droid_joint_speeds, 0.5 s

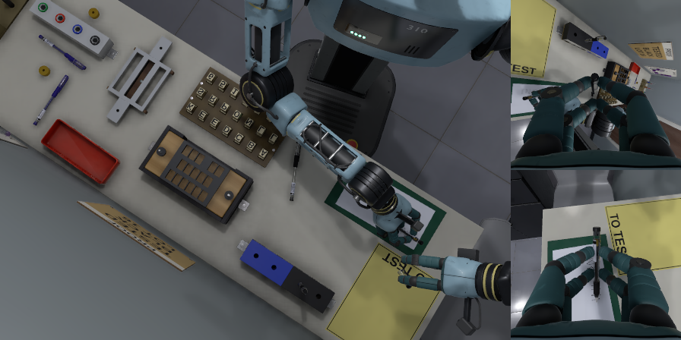R joints 34 -4 -61 85 31 -62 86, 430 215 73, 25 63 -74, 93 -36 0, 3, tips 19 -8 130, 19 11 130, -19 11 130, -19 -9 130. L joints 66 59 -49 99 107 -78 135, 515 181 292, 17 -65 -74, 9 -74 67, 3, tips 19 8 130, 19 -11 131, -19 -4 130, -19 6 130. Torso joints 711. Base. Camera 525 -109 1186, -11 -4 -99, -32 95 -1

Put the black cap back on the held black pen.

[0.00, -0.03, 0.00, -0.07, -0.01, 0.04, -0.02, 1.00, 0.000, 0.000, 0.000, 0.000, 0.000, 0.000, 0.000, 0.000, 0.000, 0.000, 0.000, 0.000, 0.00, 0.00, 0.00, 0.00, 0.00, 0.00, 0.00, 1.00, 0.000, 0.000, 0.000, 0.000, 0.000, 0.000, 0.000, 0.000, 0.000, 0.000, 0.000, 0.000, 0.000, 0.000, 0.000, 0.000]
